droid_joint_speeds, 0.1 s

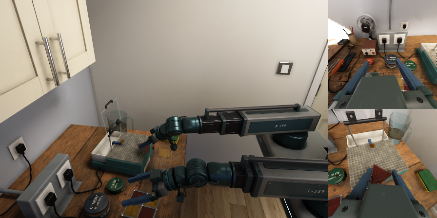R joints -15 62 65 -35 -60 54, 707 -118 134, 61 -35 -71, -49 -87 0, 59. L joints 4 3 14 -1 -25 2, 682 222 204, 90 8 -42, 9 -100 1, 80. Torso joints 674. Camera 496 663 778, 13 -86 -49, -99 -15 0

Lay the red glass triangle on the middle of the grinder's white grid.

[0.26, 0.105, 0.104, 0.48, -0.09, -0.45, 0.37, 0.00, 0.000, 0.000, 0.00, 0.01, 0.00, 0.00, -0.004]
